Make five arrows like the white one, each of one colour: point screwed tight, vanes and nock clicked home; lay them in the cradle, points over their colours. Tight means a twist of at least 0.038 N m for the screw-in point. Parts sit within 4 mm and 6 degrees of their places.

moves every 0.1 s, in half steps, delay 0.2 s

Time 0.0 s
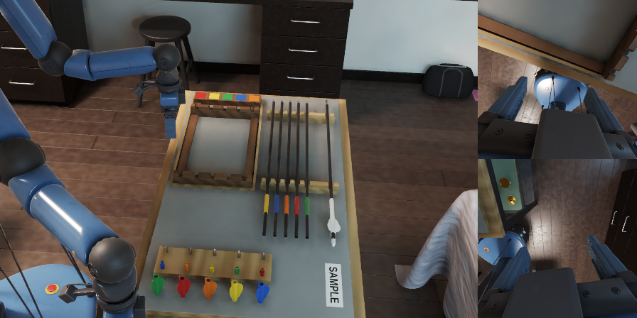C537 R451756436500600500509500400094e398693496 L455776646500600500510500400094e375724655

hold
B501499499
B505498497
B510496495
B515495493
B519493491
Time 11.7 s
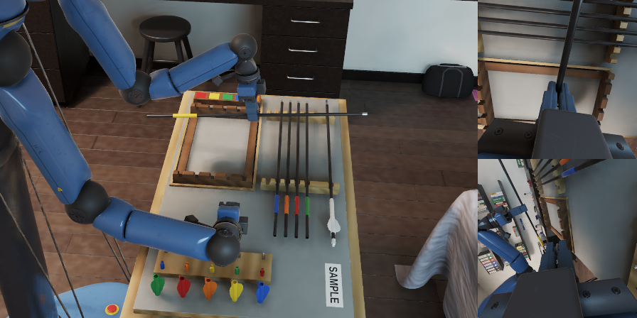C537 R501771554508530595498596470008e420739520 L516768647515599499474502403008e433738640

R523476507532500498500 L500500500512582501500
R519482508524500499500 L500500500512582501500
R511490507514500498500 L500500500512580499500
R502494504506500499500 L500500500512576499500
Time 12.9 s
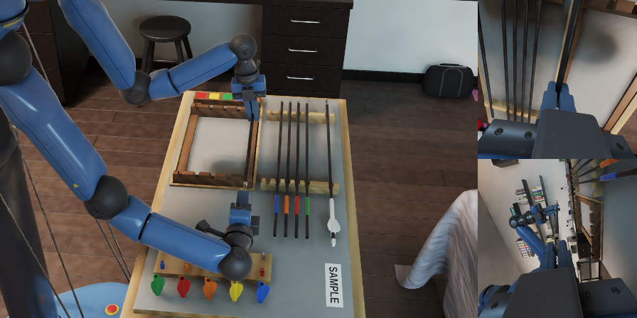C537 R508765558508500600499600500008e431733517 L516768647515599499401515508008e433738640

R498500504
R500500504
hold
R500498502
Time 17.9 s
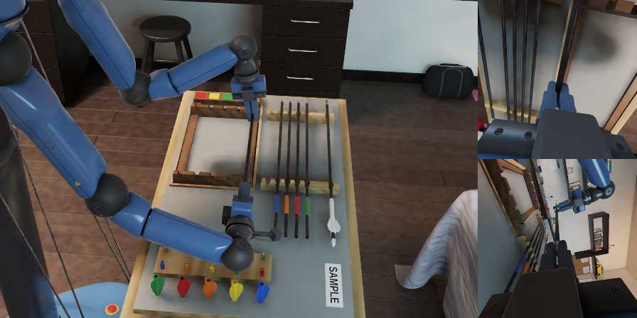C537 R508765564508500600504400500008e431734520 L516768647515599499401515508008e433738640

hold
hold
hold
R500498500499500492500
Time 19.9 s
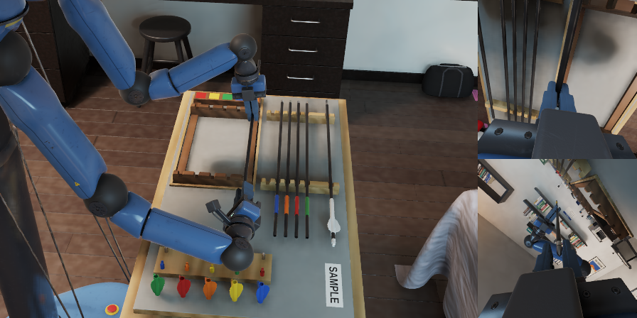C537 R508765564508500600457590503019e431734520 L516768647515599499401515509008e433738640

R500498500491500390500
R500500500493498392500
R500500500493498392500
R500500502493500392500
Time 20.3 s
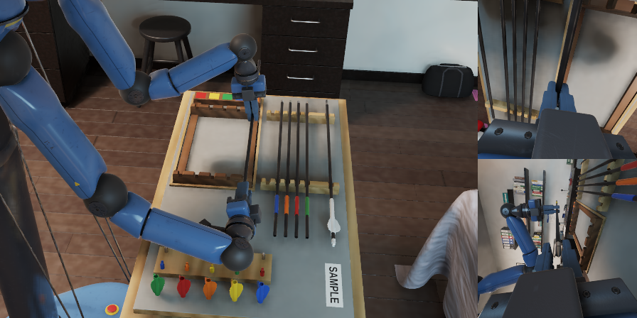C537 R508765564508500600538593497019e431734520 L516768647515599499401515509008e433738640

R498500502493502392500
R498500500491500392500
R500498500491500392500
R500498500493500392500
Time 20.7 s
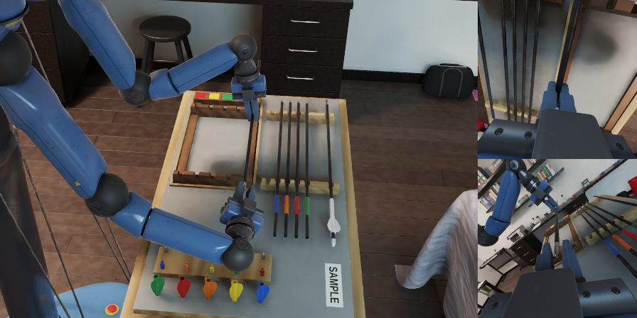C537 R508765564508500600593535493019e431734520 L516768647515599499401515509008e433738640

R500500500493500392500
R500500500493500390481
R500500500493500390500
R498500500492500400500
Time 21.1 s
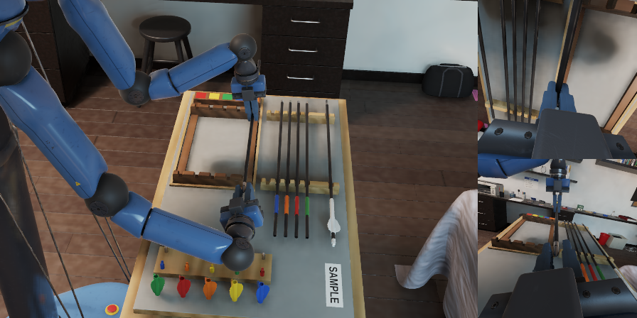C537 R509765564508500600589454493019e432734520 L516768647515599499401515509008e433738640

R500498500495500438500
R500498500500500486500
R500500500503500544500
R500500500506500588500
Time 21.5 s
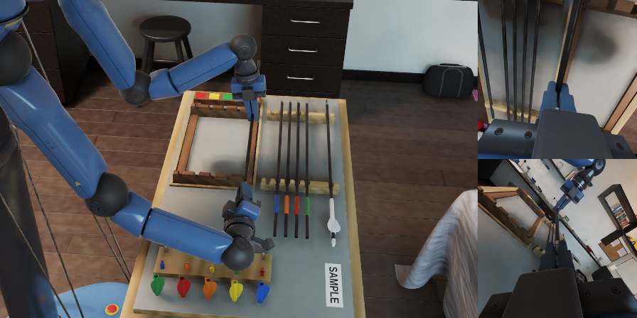C537 R508765564508500600549413497008e431734520 L516768647515599498401515508008e433738640

R500498500506500606500
R500498500507500608500
R498500500507500608500
R498500500507500610500 L500498500502502500500
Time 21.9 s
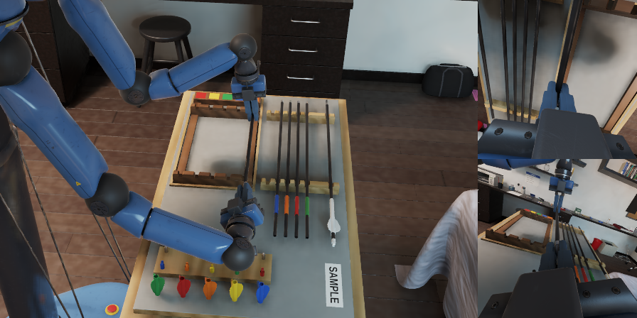C537 R509765564508500600591460493008e432734520 L516768647515599498401515508008e433738640

R500498500507500610500
R500498500507500608500
R500500500507500608500
R500500500507500610500
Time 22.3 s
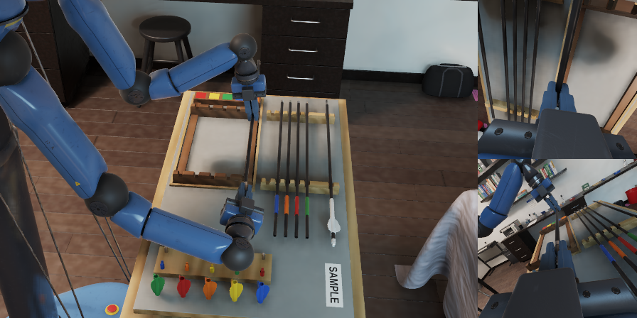C537 R509765564508500600591541493008e431734520 L516768647515599499401515508008e433738640

R500498500507500610500 L498500500
R498498500507500608500
R498500500509500608500
R500500500509500608500
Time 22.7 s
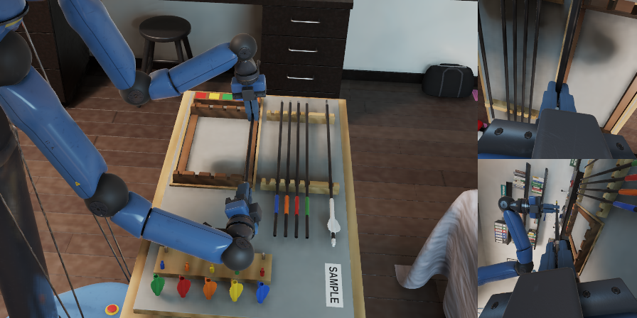C537 R509765564508501600530595497008e431734520 L516768647515599499401515508008e433738640

R500498500507500610500
R500498500507500610500
R500500500509500608500
R500500500509500608500
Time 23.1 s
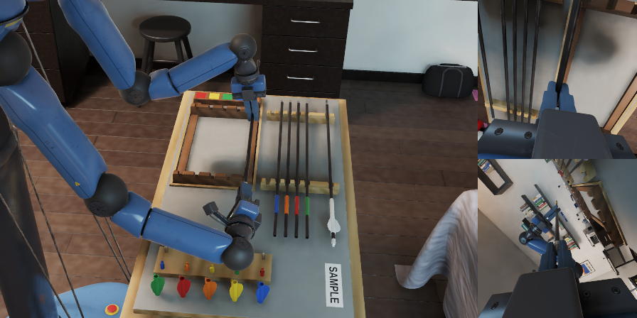C537 R508765564508501600459591503008e431734520 L516768647515599499401515508008e433738640

R500500500507500610500
R498498500507500608500
R498498500509500608500
R500500500509500610500
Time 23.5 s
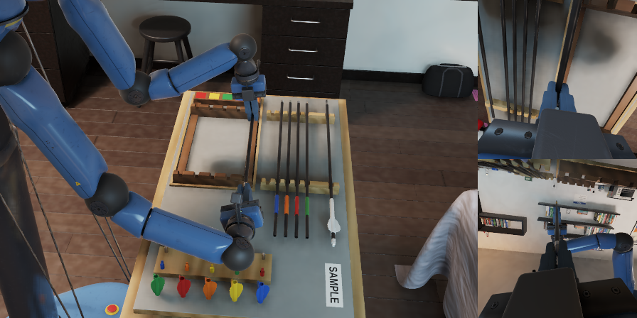C537 R509765564508500600402521507008e432734520 L516768647515599499401515508008e433738640

R500500500507500610500
R500498500507500608500
R500498500507500608500
R500498500507500608500
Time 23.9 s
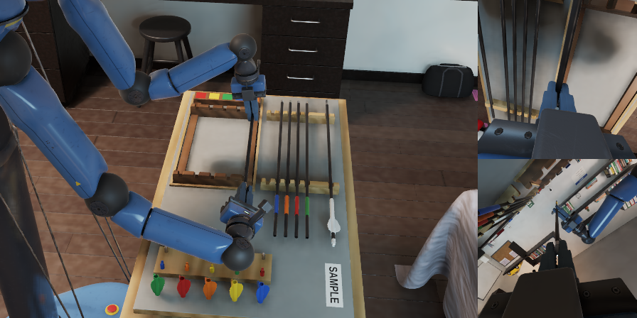C537 R508765564508500600419441506008e432734520 L516768647515599499401515508008e433738640

R498500500507500608500
R498500500508500602511
R500500500505500564500
R500498500501500522500
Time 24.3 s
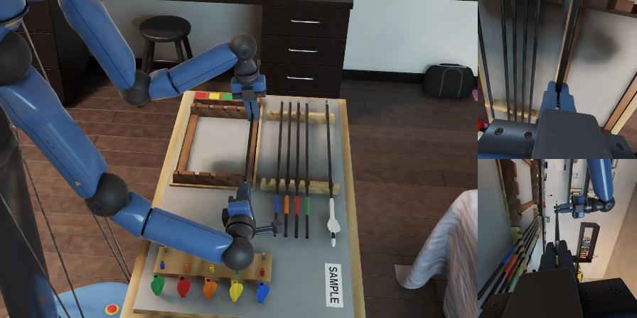C537 R508765564508500600488401501008e431734520 L516768647515599499401515508008e433738640

hold
hold
hold
hold
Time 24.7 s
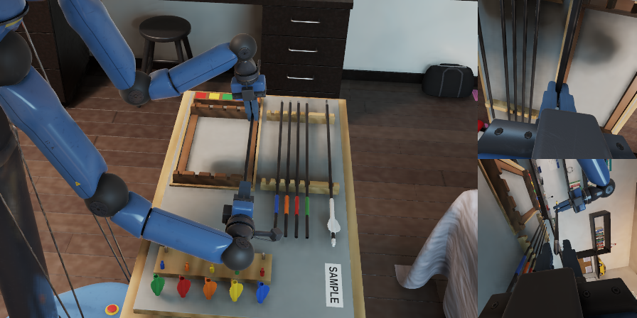C537 R508765564508500600507400500019e431734520 L516768647515599499401515509008e433738640

hold
R500500500497500456500
R500500500494500414500
R500500500494500400500
R498500500494500398500
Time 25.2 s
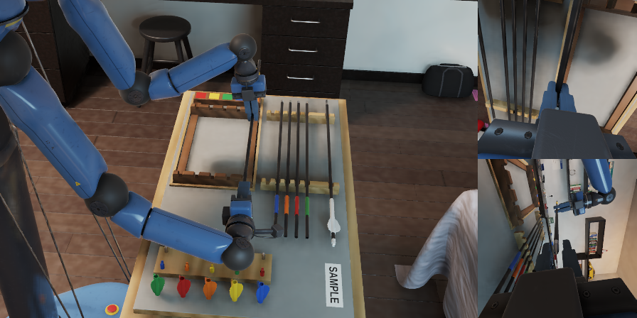C537 R509765564508500600484401502019e431734520 L516768647515599499401515509008e433738640

R498498500494500398500
R500498500494500398500
R500500500492500398500
R500500500492500398500
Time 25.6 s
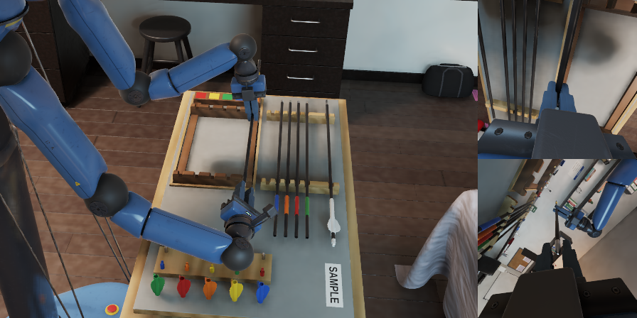C537 R508765564508500600426433506019e431734520 L516768647515599499401515509008e433738640

R500500500494500398500
R500498500494500398500
R498498500494500398500
R498500500492500398500
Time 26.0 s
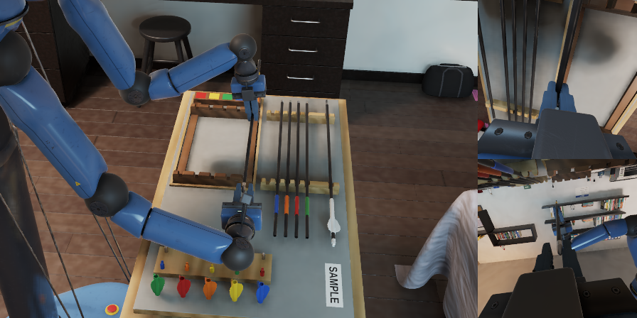C537 R509765564508500600401515508019e431734520 L516768647515599499401515509008e433738640

R500500500492500400500
R500500500494500398500
R500500500494500398500
R500498500492500398500
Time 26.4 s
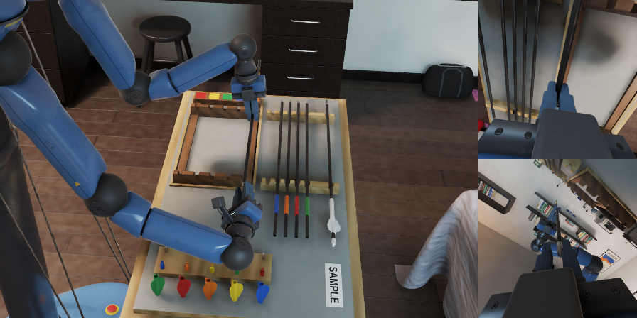C537 R508765564508500600440580505019e431734520 L516768647515599499401515509008e433738640

R500498500492500398500
R498500500492500398500
R500500500494500400500
R500500500494500398500
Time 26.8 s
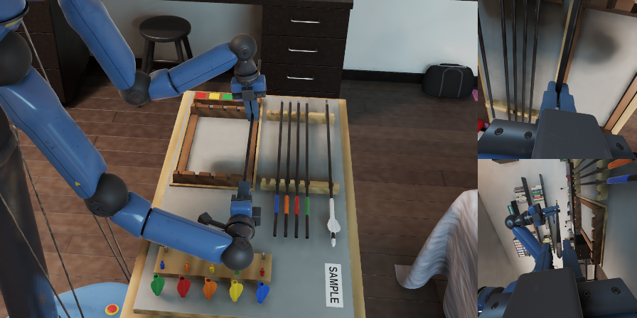C537 R509765564508500600514599499019e431734520 L516768647515599499401515509008e433738640

R500498500492500398500
R498500500492500398500
R500500500492500398500
R500500500492500398500
